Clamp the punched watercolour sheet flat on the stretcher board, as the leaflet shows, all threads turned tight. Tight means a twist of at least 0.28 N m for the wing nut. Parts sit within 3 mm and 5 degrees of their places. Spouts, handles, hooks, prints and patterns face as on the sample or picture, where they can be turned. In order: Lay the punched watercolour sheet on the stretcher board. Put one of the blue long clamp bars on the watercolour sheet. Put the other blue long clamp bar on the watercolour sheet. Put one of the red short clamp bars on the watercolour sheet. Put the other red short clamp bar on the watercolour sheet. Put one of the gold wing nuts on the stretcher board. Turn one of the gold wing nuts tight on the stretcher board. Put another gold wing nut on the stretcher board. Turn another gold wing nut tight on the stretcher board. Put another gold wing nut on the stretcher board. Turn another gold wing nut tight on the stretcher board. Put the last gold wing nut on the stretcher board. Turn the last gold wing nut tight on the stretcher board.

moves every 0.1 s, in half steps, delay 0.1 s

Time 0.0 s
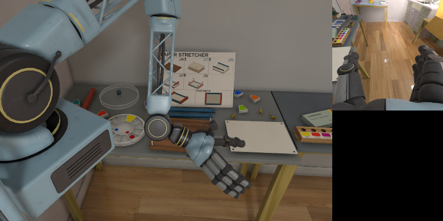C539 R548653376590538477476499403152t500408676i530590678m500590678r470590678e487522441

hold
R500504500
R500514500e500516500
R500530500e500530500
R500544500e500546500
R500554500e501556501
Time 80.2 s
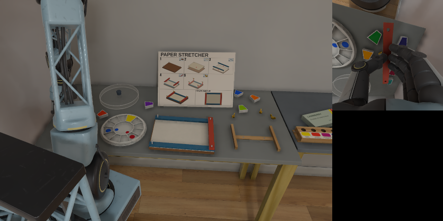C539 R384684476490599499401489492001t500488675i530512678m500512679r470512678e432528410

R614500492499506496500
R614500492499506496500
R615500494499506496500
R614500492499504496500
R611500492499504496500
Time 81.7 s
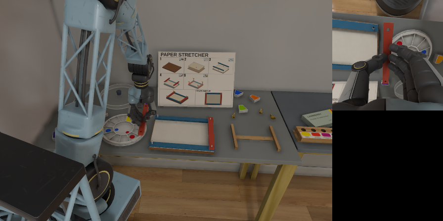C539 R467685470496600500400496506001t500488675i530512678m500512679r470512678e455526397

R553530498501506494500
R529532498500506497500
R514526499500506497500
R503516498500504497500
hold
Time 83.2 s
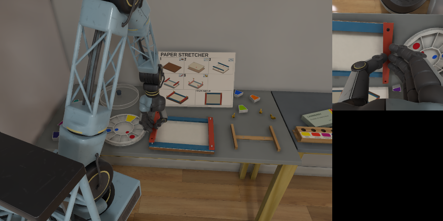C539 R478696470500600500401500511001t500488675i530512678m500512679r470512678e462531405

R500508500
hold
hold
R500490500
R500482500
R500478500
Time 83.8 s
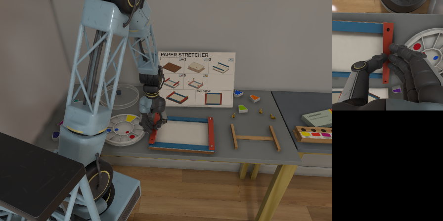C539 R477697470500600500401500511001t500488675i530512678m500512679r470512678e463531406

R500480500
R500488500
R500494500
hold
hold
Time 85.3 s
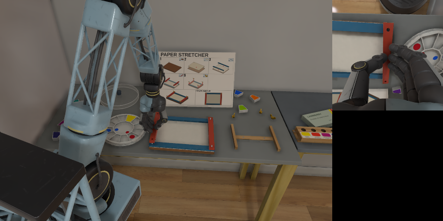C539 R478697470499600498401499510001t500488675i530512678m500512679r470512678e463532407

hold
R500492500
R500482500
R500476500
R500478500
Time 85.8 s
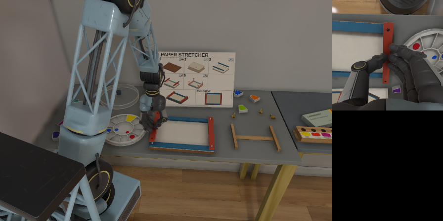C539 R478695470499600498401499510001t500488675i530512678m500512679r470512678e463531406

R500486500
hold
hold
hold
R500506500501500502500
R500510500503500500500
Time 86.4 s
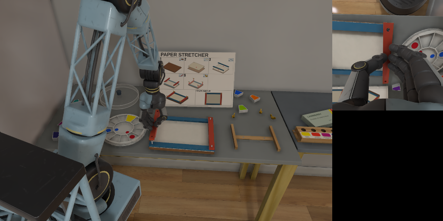C539 R478693470499600498401499510001t500488675i530512678m500512679r470512678e462530404

R500512497
R499510498503500500500
R500512500
R500512500
R500512500
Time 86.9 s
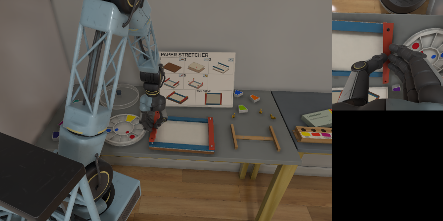C539 R478695470499600500401499510001t500488675i530512678m500512679r470512678e463531405

R500510500
R500508500
hold
hold
hold
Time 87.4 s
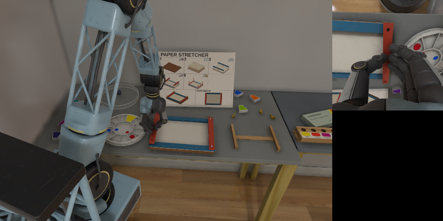C539 R477698470498600500401499511001t500488675i530512678m500512679r470512678e464532407

R502504499
R502508499
R502510499
R500508500
R500506500
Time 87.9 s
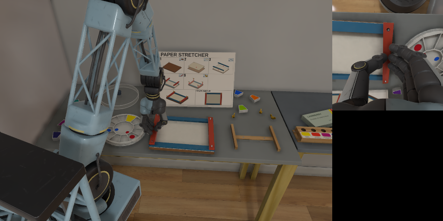C539 R478699470498600500401498511001t500488675i530512678m500512679r470512678e465532408

R500506500
hold
hold
hold
R500498500t500517492m500488495r500490496
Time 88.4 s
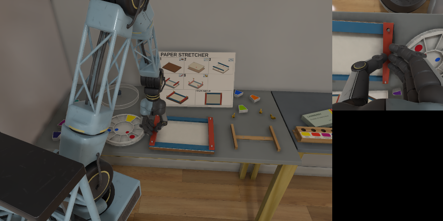C539 R478700470498600500401498511001t500487675i530512678m500512679r470512678e465533409

R500494500t500511494i500494497m500493496r500494497
Rt500499498i500503499m500502498r500503499
R500494500t500490500i500508500m500509499r500508500
R501488502t500489501i500510501m500510500r500510501
R500482500i500508501m500509501r500508501
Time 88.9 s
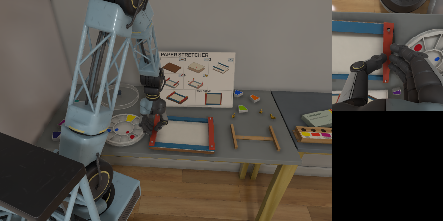C539 R478699470498600500401499510008t500484675i530516678m500515677r470516678e465532408

Rm500504501
R499496498t500498500i500501500m500501500r500501500
hold
hold
R500484500t500498500i500501500m500501500r500501500
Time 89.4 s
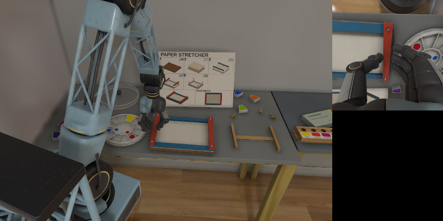C539 R477697470499600500401499510021t500477676i530521678m500521678r470521678e464531406

R498468501500502500500t500495500i500505500m500505500r500505500
R484454502502506499500t500492500i500508500m500508500r500508500
R465452506503512498500t500490500i500510500m500510500r500510500
R444460509509522498500
R431474512513532498500
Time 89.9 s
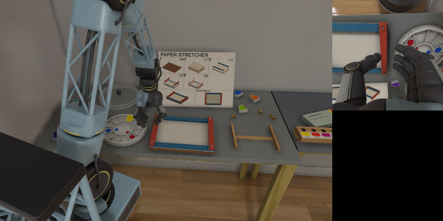C539 R473688471500600502401499516037t500469676i530529678m500529678r470529678e459528400

R424486512514538499500
R418492514516538501500
R420498513518536504500
R421500512518536507500
R422500513516536508500
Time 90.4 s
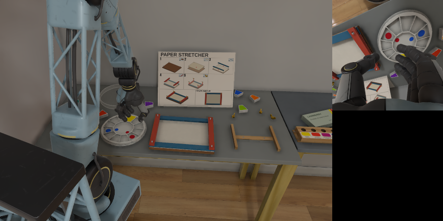C539 R453685475502599515412495547043t500466676i530532678m500532678r470532678e446524395

R421500514516536511500
R421500514514536512500
R420500513512536513500
R418500514511536514500
R416500515508536517500
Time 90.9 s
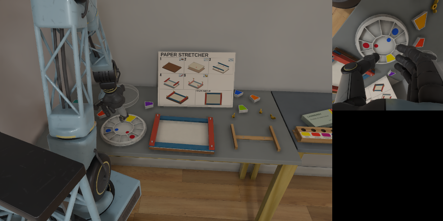C539 R431685479500596528435479573043t500466676i530532678m500532678r470532678e435523394

R418500517503536518500e464502512
R418500517499536518500e463504518
R413500518495538516500e463506520
R416502518491538514500e465510524
R419502518488536514500e464512525
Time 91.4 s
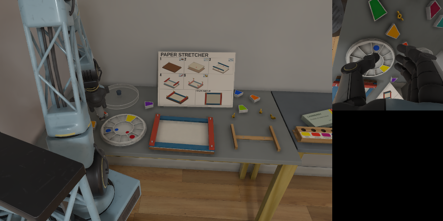C539 R409685483496596527466474590043t500466676i530532678m500532678r470532678e425524398

R420504517484536512500
R422508516483534508500
R425512516482534506500
R432520516482536503500e467524550
R441528514484536502500e475528556
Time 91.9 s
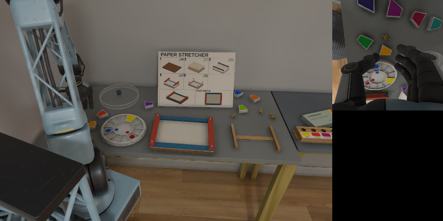C539 R390688487496599513498487599043t500466676i530532678m500532678r470532678e415529408

R458534511486536501500e479528556
R474536505486538501500e480528550
R487532502486538498500e485526544
R494524502488534497500e489522536
R498512501493522498500
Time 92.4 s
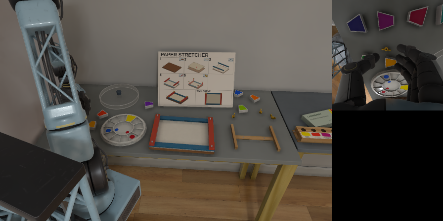C539 R383696488500600501530499595043t500466676i530532678m500532678r470532678e410536420

hold
hold
hold
Rr500491501
Rr500484496
Rr500484496
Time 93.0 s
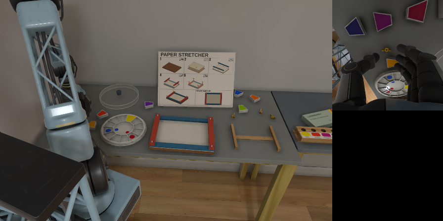C539 R383697488500600500534500594043t500466676i530532678m500532678r470531679e409536421

Rr500484495
Rr500485494
Rr500485493
Rr500485493
Rr500486492
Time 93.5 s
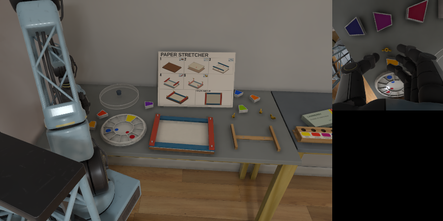C539 R383697488500600500534500594043t500466676i530532678m500532678r470507671e409536421

Rr500487492
Rr500487491
Rr500488490
Rr500490491
R500502500r500496497
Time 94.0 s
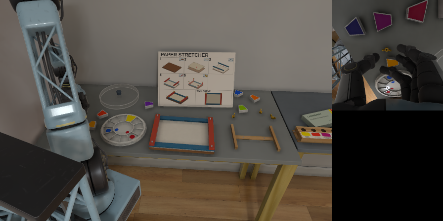C539 R383697488500600500534500594043t500466676i530532678m500532678r470487659e409536421

R502510499r500497497
R500520497498500501500r500498498
R501532494
R500538497r500499498
R500540497
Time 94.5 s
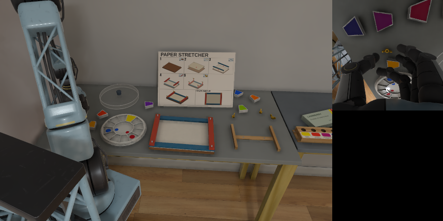C539 R383701488500600500534500594043t500466676i530532678m500532678r470481653e409538423

R500534500
R502526499r500500499
R500518500r500500499
Rr500500498
Rr500499498
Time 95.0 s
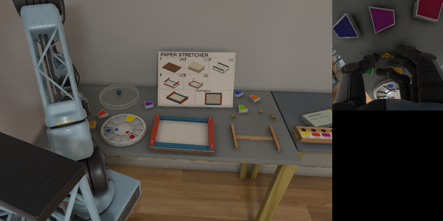C539 R383709488500600499534501594043t500466676i530532678m500532678r470480651e407542429

hold
Rr500499498
R502502499
R502506499
R502510499r500500498
R500508500503500500500
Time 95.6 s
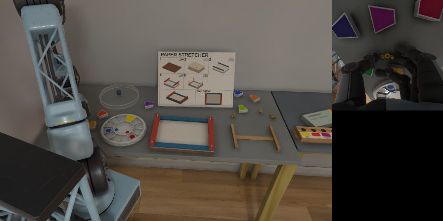C539 R383710487500600500534500594043t500466676i530532678m500532678r470479648e407542429

Rr500500498
R500502500500500500500r500499498
hold
R500502500r500499498
Rt500504501m500497501
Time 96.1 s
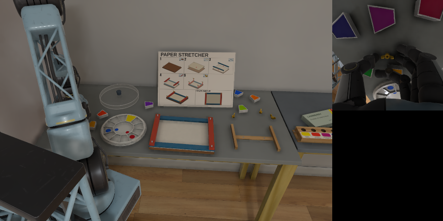C539 R383710488500600500534500594043t500466676i530532678m500532678r470478645e407542429

Rm500498501r500500498
hold
Rm500497500r500500498
Rm500496500
Rm500496500r500500498
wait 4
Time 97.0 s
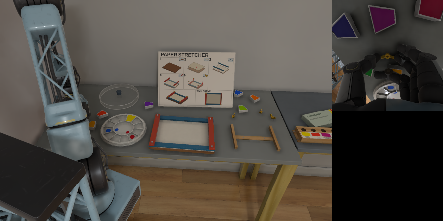C539 R383710487500600500534500594036t500468677i530532678m500527679r470478641e407542429

hold
R500502500
hold
Rm500497499r500499498
Rm500494499
hold
Rm500495499r500500498
hold
R500498500m500497499
R500486500r500500498
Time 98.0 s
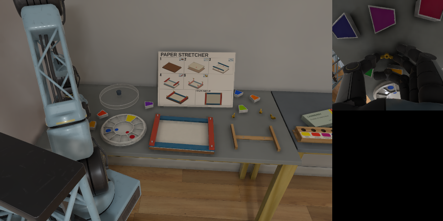C539 R383710487500600500534500594033t500468677i530532678m500525678r470477638e407542429

R502468499m500498499
R502442499504496502500
R508424497507490502500m500499499
R530414487514480502500
R556416478520472503500
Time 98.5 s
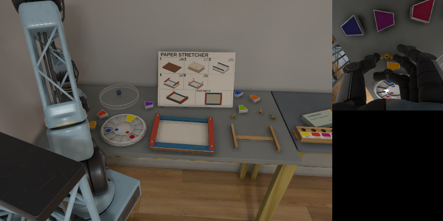C539 R384697487499600504529497596034t500468677i530532678m500525678r470477636e413533417

R583436468522468503500
R600460463523468500500
R608482461521468494500
R610492460520468490500
R613500461513468488500
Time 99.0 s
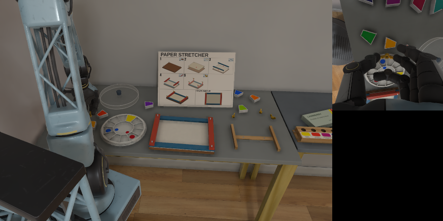C539 R407685479495597522501478598034t500468677i530532678m500525678r470477636e428523395

R611502462509468486500
R608500464501470484500
R605500464495470484500e522494476
R606500465490470483500e517496482
R606500465486470485500e519498488
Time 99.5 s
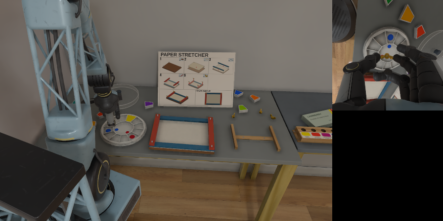C539 R435685470500597525472476593034t500468677i530532678m500525678r470477636e436521388

R609500466488470487500
R611500465490470487500
R611504465489470488500
R609512466486468491500
R598526471482468493500
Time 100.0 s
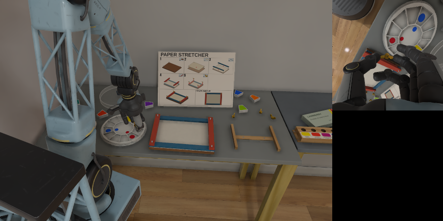C539 R460685461504598518448487584034t500468677i530532678m500525678r470477636e441521386

R580538477480468497500
R549542486481466502500
R525540496481466504500
R507526500485478504500
R501510502
